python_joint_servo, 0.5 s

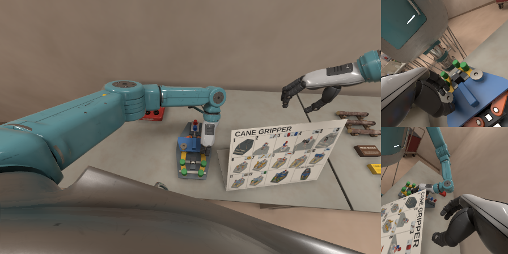R joints 86 57 -74 100 110 -70 -40, 464 -210 1112, 1 0 -100, 19 98 0, 44, tips 15 17 124, 24 76 125, 7 76 125. L joints 68 8 -89 65 102 -90 -112, 370 32 876, 0 1 -100, 98 22 0, 28, tips 14 -24 124, 23 -68 125, 6 -66 126. Torso joints 383. Base. Head 16 57. Camera 111 19 1425, 52 15 -84, 27 -96 0
right.servo_j([1.493, 0.991, -1.288, 1.738, 1.912, -1.219, -0.690])
right.gripper.move(0.044)
right.move_thumb(0.015, 0.017, 0.124)
right.move_index(0.024, 0.076, 0.125)
right.move_middle(0.007, 0.076, 0.125)
left.servo_j([1.181, 0.148, -1.561, 1.143, 1.779, -1.564, -1.954])
left.gripper.move(0.028)
left.move_thumb(0.014, -0.024, 0.124)
left.move_index(0.023, -0.068, 0.125)
left.move_middle(0.006, -0.066, 0.126)
torso.move(0.383)
base.move(0.000, 0.000, 0.000)
head.move(0.278, 1.001)

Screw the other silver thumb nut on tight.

right.servo_j([1.494, 0.991, -1.287, 1.737, 1.912, -1.220, -0.690])
right.move_middle(0.007, 0.077, 0.125)
left.servo_j([1.068, 0.520, -1.484, 1.647, 1.545, -0.952, -0.890])
left.gripper.move(0.035)
left.move_thumb(0.015, -0.022, 0.124)
left.move_index(0.023, -0.071, 0.126)
left.move_middle(0.006, -0.072, 0.126)
